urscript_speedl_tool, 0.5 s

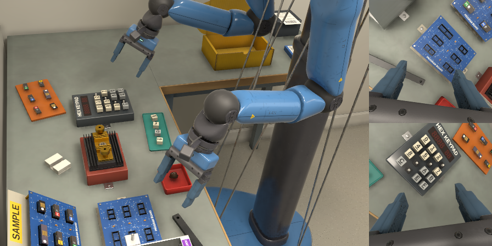R -124 746 1216, -44 90 -9, -88 -41 22, 81. L 34 746 697, -38 89 -23, -75 -15 65, 78. Base. Camera 895, 5 62 78, 100 -8 0

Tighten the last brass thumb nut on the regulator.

halt
